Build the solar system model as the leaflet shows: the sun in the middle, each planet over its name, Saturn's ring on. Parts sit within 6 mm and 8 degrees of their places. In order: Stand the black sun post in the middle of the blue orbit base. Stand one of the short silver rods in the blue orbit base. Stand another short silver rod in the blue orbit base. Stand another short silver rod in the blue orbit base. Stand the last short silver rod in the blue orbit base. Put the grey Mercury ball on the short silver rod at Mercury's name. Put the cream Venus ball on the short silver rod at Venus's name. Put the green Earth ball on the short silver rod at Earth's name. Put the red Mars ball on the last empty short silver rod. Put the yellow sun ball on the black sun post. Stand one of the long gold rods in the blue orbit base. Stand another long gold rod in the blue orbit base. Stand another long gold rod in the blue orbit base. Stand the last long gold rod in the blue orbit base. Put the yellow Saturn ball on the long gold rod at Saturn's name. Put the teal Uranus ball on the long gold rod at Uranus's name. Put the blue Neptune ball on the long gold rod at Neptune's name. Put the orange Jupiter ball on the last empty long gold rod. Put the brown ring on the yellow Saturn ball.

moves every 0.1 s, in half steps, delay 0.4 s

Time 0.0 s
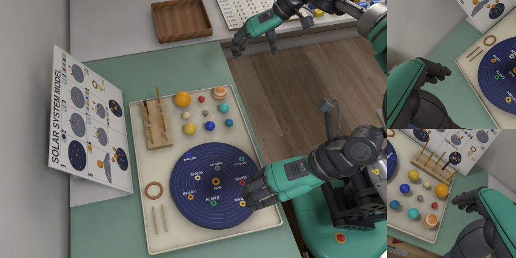C557 R547664430500600500400500491096t515488623i521606624m504606625r487607622l472604602e616659490 L544656317500600500600500509096t515512623i521394624m504394625r488393622l472396602e615645258

hold
Rm500498500
Ri498500500m500481499r500489501l500498501
Ri496500500m500456485r500458494l502476507
Ri495500500m502444462r502436467l506446496
Rm502458456r503448447l507438468
Ri498500500m502481468r502475456l504462454
Rr501496479l502488462
Rm500499494l500500484
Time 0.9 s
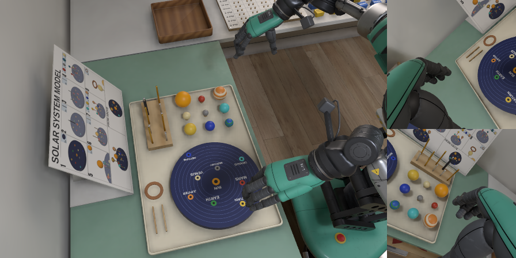C557 R547664430500600500400500491087t515488623i518605624m504573618r487578620l473590608e616659490 L544656317500600500600500509096t515512623i521394624m504394625r488393622l472396602e615645258

Ri500499500m500500495r500501495l501500494
R500496496498498501500t500506501i499494501 L508500498
R496488490494496506500t500511501i499489501 L520500490
R493478481490494511500t500512501i500485501 L536498482
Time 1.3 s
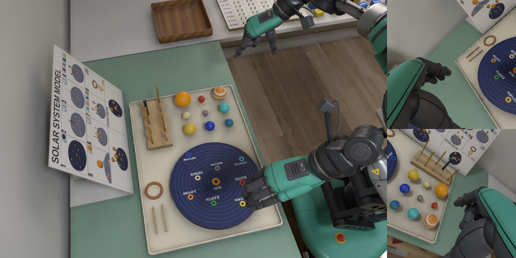C557 R547664430500600500400500491072t515488623i516605624m506543578r490539571l478539563e616659490 L544656317500600500600500509096t515512623i521394624m504394625r488393622l472396602e615645258

R490470473486492516500t500513500i500486500 L554498476
R488464465482488520500t500513500i500487500 L570498469
R486458462480486524500t500513500i500488500 L582498461
R484454458478484525500t500513500i500487500 L590498459
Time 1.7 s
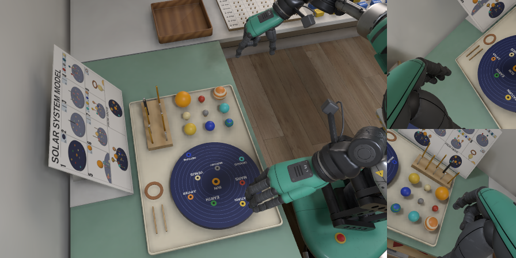C557 R547662428498600497401497490059t515496624i515596625m506543574r490540567l479539559e616659490 L546656316500600500600500509096t515512623i521394624m504394625r488393622l472396602e616645257

R483452457476484526500t500512500i500488500 L590498459
R482454455475484525500t500510500i500488500 L583498463501498497500
R483454454475484527500t500509500i500495500 L572498468
R482454455475486527500t500509500i500495500 L555500475
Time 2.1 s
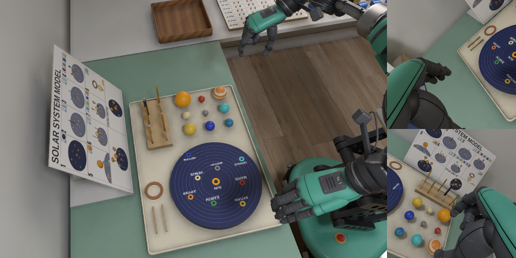C557 R543655421484598485403482483036t515511624i515579625m506543574r490540566l479539559e617660490 L561656309499600500600501509096t515512623i521394624m504394625r488393622l472396602e627646250

R483456457476486526500t500502499i500495499 L538500481500500500500
R483458461479486523500t501514496i502481495m500500498r500500498l500501498 L520498490
R485464467480488522500t500503500i500498500m500500501r500500499l500500501 L510498496
R487474475484490517500t500510498i501492498m500500499l500500499
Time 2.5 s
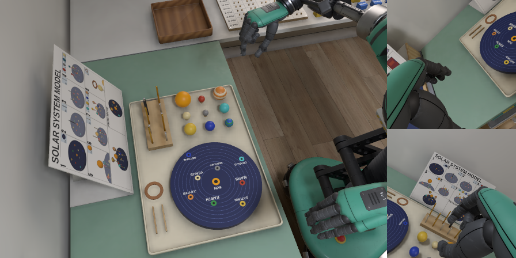C557 R539645411470589467411461477017t515524624i515568625m506543574r490540566l479539559e615663489 L576656302500600500600500510096t515512623i521394624m504394625r488393622l472396602e645645244

R492482479488492512500t502520493i503484493m500500498r500501498l500500498 L500500500
R495488489493496507500t500499500i500502500m500500501r500500501l500500501
R499494494t499491503i498512503r500500501
Ri498513504l500500502
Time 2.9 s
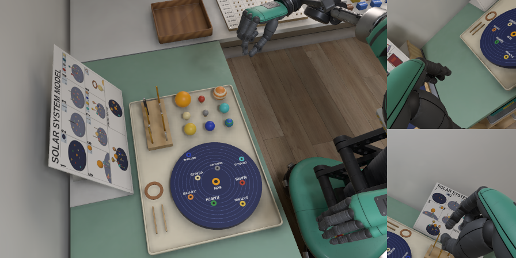C557 R535637403460578452420445476003t516532623i516558624m506543573r490540565l479539559e613667486 L580656301500600500600500510096t515512623i521394624m504394625r488393622l472396602e653644242

hold
hold
R503496501 L500496500
R504482500e510472508 L503484501e498492501
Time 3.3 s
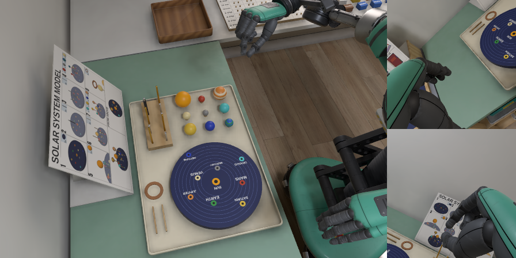C557 R534635401458575448423440476004t515533623i516560624m506543574r490540566l479539559e612669485 L580656300500600500600500510096t515512623i521394624m504394625r488393622l472396602e653644242

R506464501501500502500e521440515 L504466500e497480502
R506448501e526420515 L504452500e495470503
R503452501e523426511 L503452501e491472505
R497464499499500498500e519438507 L500462500e490480506
R493484500e515458505 L496482500e487498506
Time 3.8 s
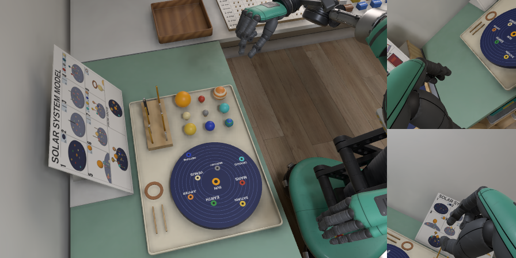C557 R534634401459575448423441476010t515529624i515564625m506543575r490540566l478539559e612667485 L580655301500600500600500510096t515512623i521394624m504394625r488393622l472396602e652644243

R494500499 L494498499e487510506
hold
R498500501 L500500500500500500500
R501496502500500500500
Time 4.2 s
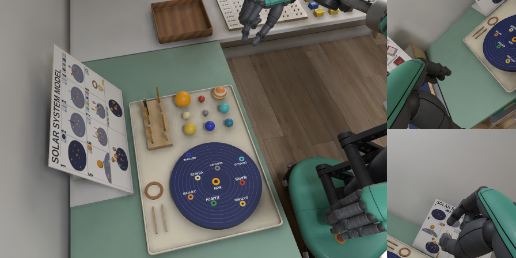C557 R535624401458574448424440476010t515529624i515564625m506543575r490540566l478539559e616653487 L581645301499600500600501510096t515512623i521394624m504394625r488393622l472396602e651639244

hold
B500500501
B505499508
B514497520
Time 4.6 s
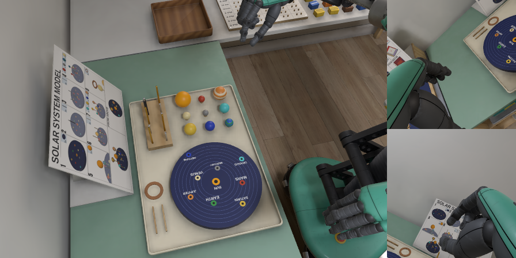C557 R534625401458575448423440476010t515529624i515564625m506543575r490540566l478539559e617651488 L580645300500600500600500510096t515512623i521394624m504394625r488393622l472396602e649640244

B523495534
B530494545
L493502500 B535494551
B536494552
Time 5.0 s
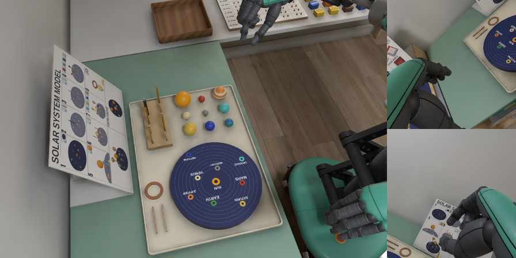C557 R534624400459575448423440476010t515529624i515564625m506543575r490540566l478539559e616650487 L581645300500600500599500510096t515512623i521394624m504394625r488393622l472396602e650640244

B532495548
B526496540
B518497527
hold
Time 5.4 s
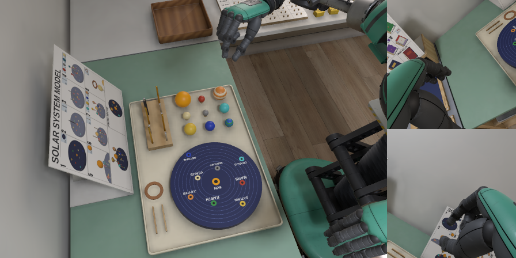C557 R520624385465575443427441467010t515529624i515564625m506543575r490540566l478539559e592650481 L578645291500600500598500522096t515512623i521394624m504394625r488393622l472396602e653640243

hold
hold
hold
hold
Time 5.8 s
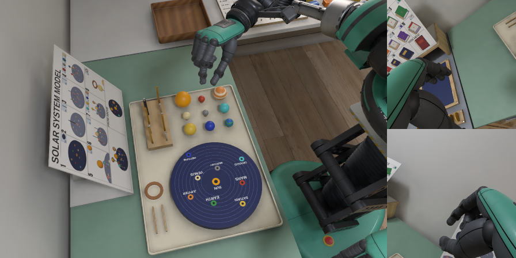C557 R508625368472575440431441459010t515529624i515564625m506543575r490540566l478539559e569650472 L576645281500600500595500532096t515512623i521394624m504394625r487393622l472396602e657640242

hold
hold
R504498500495500496500
R509498495489498490500
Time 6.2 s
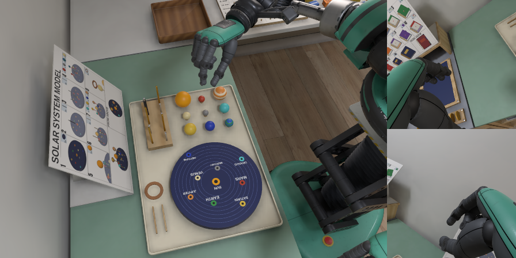C557 R509624368472575440431440459010t515529624i515564625m506543575r490540566l478539559e569650471 L577645281500600500594500533096t515512623i521394624m504394625r488393622l472396602e657640242

R510498489483498484500
R512498485478498476500e503504501
R516498483470496467500e505502504
R519494481463494459500e506504506
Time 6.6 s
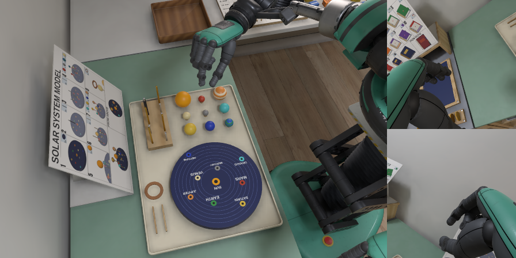C557 R508624368472574439430441459010t515529624i515564625m506543575r490540566l478539559e569651471 L576645281500600500594500533096t515512623i521394624m504394625r488393622l472396602e657640242

R521492480457494454500e508508505
R522486482452496445500e509510504
R521482485447494436500e510510505
R519480488443494430500e510512505
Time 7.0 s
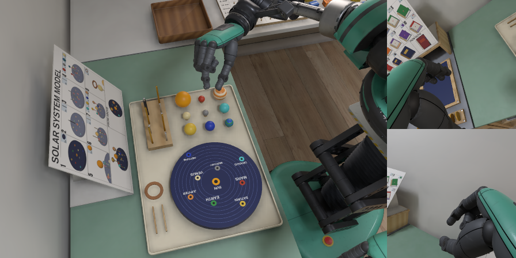C557 R511624364485567428422447467010t515529624i515564625m506543575r490540566l478539559e569651472 L576645281500600500594500533096t515512623i521394624m504394625r488393622l472396602e657640242

R510476494440492422500e510512505
R504472500436492415500e511508507
R497470507433492407500e513512506
R489472516430490402500e514514508
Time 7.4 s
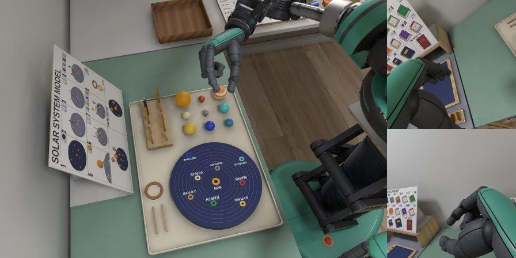C557 R516620360508541409408469478010t515529624i515564625m506543575r490540566l478539559e571653473 L576645281500600500594500533096t515512623i521394624m504394625r488393622l472396602e657640242

R478474525427490397500
R464484534425490394500
R456490539423488390500
R447502547422486388500
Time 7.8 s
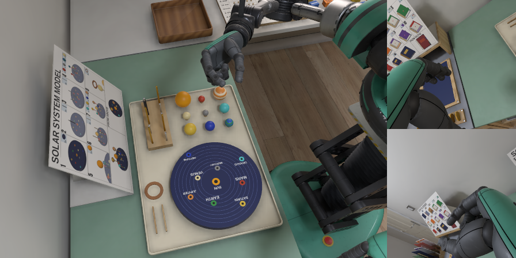C557 R518613359522489403404515477010t515529624i515564625m506543575r490540566l478539559e573655474 L576645281500600500595500533096t515512623i521394624m504394625r488393622l472396602e657640242

R443516552419486388500
R438528555416488390500
R436544556415488393500e518514506
R437556558414488395500
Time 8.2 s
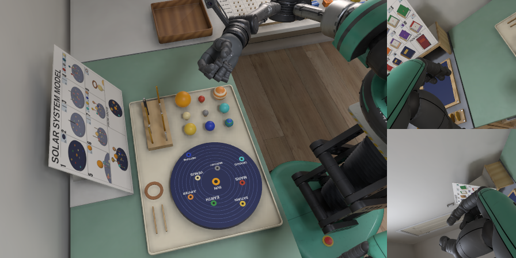C557 R511607366498433426435557450010t515529624i515564625m506543575r490540566l478539559e577657476 L576645281500600500594500533096t515512623i521394624m504394625r488393622l472396602e657640242

R444566558412490399500
R450576557412494404500e517506508
R457582552414498410500e515500509
R465584550414502417500e515498509
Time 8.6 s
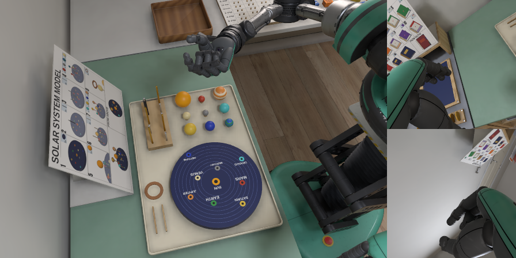C557 R497612379444423469484547413010t515529624i515564625m506543575r490540566l478539559e580659478 L576645281500600500594500533096t515512623i521394624m504394625r488393622l472396602e657640242

R472586546415504423500e514502508
R480584543419506430500e514502508
R485582540425510436500e511500507
R490574537430512444500e511498507
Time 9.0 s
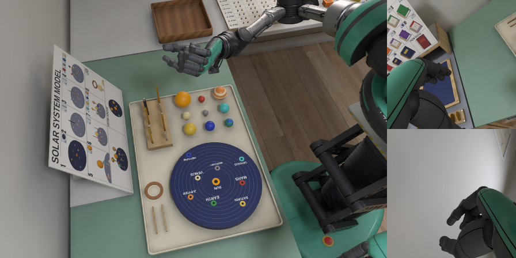C557 R485629392406466501503490401010t515529624i515564625m506543575r490540566l478539559e584661479 L576645281500600500594500533096t515512623i521394624m504394625r488393622l472396602e657640242

R495570534436514450500e510498505
R499564529442516456500e510502505
R501556525451516462500e507500503
R502548522458514470500e507500503
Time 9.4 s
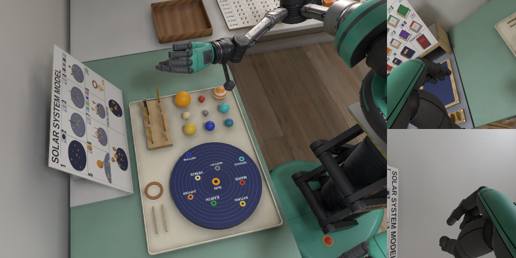C557 R480648401402518509482441422010t515529624i515564625m506543575r490540566l478539559e587661481 L576645281500600500594500533096t515512623i521394624m504394625r488393622l472396602e657640242

R503538520466512476500e504496502
R504530514474510481500e504498502
R504520510482508485500e501498502
R501512506488506491500
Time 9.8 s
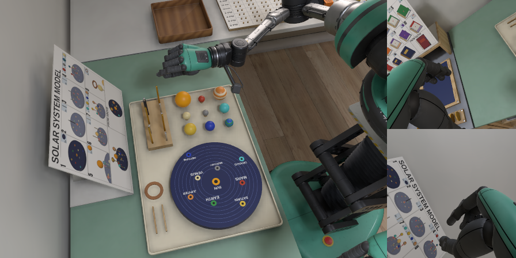C557 R480662407413550503454424454010t515529624i515564625m506543575r490540566l478539559e589662481 L576645281500600500594500533096t515512623i521394624m504394625r488393622l472396602e657640242

hold
hold
hold
R489500502501500497500
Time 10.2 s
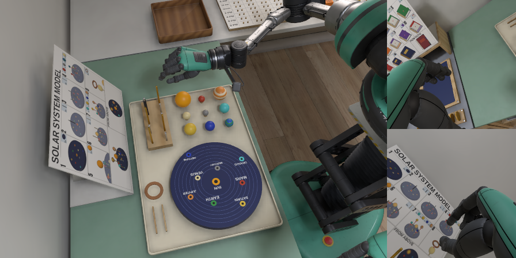C557 R481669410421562498441424473010t515529624i515564625m506543575r490540566l478539559e590661482 L576645281500600500594500533096t515512623i521394624m504394625r488393622l472396602e657640242

R477504505500500493500
R466508507501500486500
R466512507502500477500
R466512507503498470500
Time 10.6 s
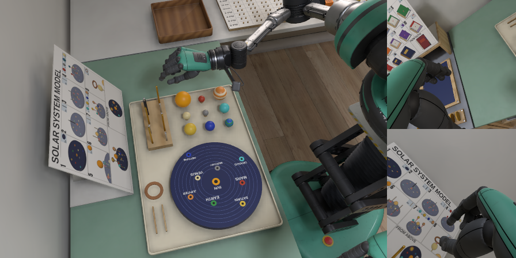C557 R481670410422563497440424476010t515529624i515564625m506543575r490540566l478539559e590662482 L576645281500600500594500533096t515512623i521394624m504394625r488393622l472396602e657640242

R466514507502498466500
R466514507502498461500
R470514504502500461500
R472514503502498461500
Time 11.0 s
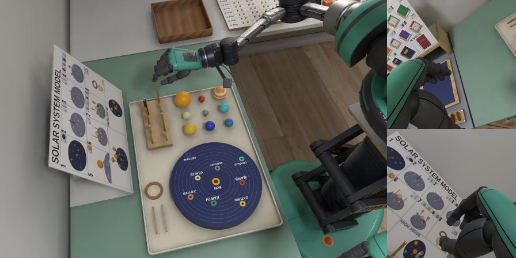C557 R474672412430572498431432475010t515529624i515564625m506543575r490540566l478539559e585660480 L576645281500600500594500533096t515512623i521394624m504394625r488393622l472396602e657640242

R472516503502498461500
R472516503503498463500
R473518502503498463500
R472520503503500463500
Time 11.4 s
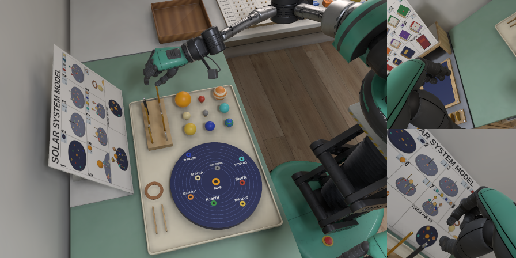C557 R469676413451587498416452474010t515529624i515564625m506543575r490540566l478539559e578658476 L576645281500600500594500533096t515512623i521394624m504394625r488393622l472396602e657640242

R472522503501500464500
R474528504502500468500
R479528504502498473500
R485530502503498482500
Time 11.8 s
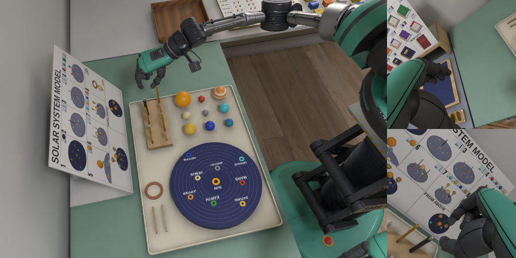C557 R464680414476597499407477472010t515529624i515564625m506543575r490540566l478539559e568660468 L576645281500600500594500533096t515512623i521394624m504394625r488393622l472396602e657640242

R489526502501500490500
R496518500
hold
hold
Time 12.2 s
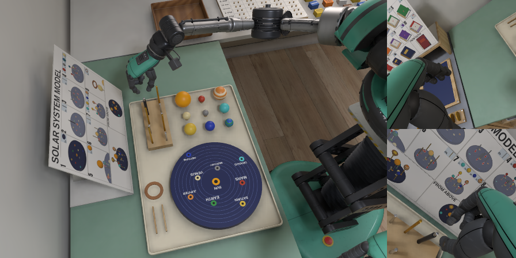C557 R460686414498600500404498471010t515529624i515564625m506543575r490540566l478539559e560659457 L576645281500600500594500533096t515512623i521394624m504394625r488393622l472396602e657640242

hold
R501512502
R501526502
R501536502
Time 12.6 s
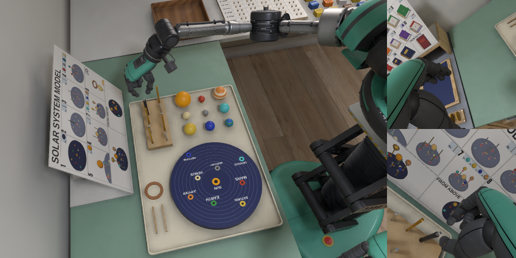C557 R459689414500600500404500471010t515529624i515564625m506543575r490540566l478539559e558659454 L576645281500600500594500533096t515512623i521394624m504394625r488393622l472396602e657640242

R500536500t500503500i500497500
R502534499t500505500i500495500
R502528499t500505500i500495500
R500518500t500505500i500495500
R500506500t500504500i501495500
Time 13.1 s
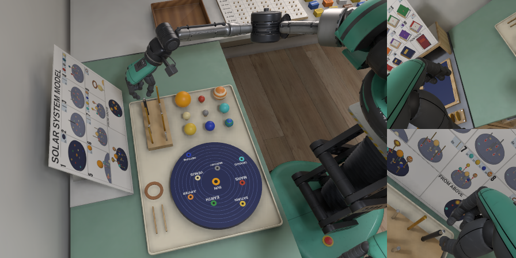C557 R459693414500600500404500471010t515529624i515564625m506543575r490540566l478539559e559661454 L576645281500600500594500533096t515512623i521394624m504394625r488393622l472396602e657640242

Rt500504500i501495500
Rt500502499i500497499m500500499
Rt501504498i501496498m500500497r500501498l501500498
Rt501506498i501494498r500500497
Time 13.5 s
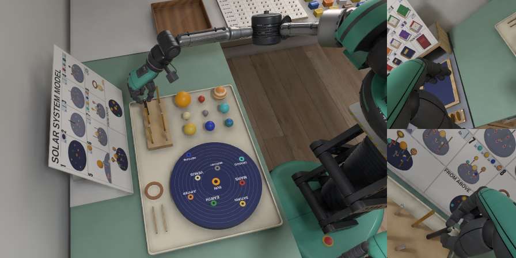C557 R459699414500600500404500471002t515535624i516559626m506543575r490540566l478539559e560663454 L576645281500600500594500533096t515512623i521394624m504394625r488393622l472396602e657640242

Rt501507499m500500497l501500497
R500490500m500500497r500500497
R501478502
R501464502m500500498r500501498l500501499
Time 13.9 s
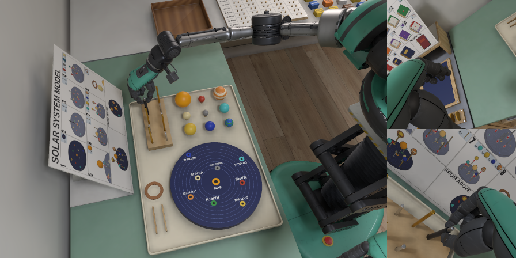C557 R460699414500600500404500471000t515535624i516557626m506543574r490540566l478539559e560663454 L576645281500600500594500533096t515512623i521394624m504394625r488393622l472396602e657640242

R500458500
R502450499e492478502
R501440497
R506424494500498500500
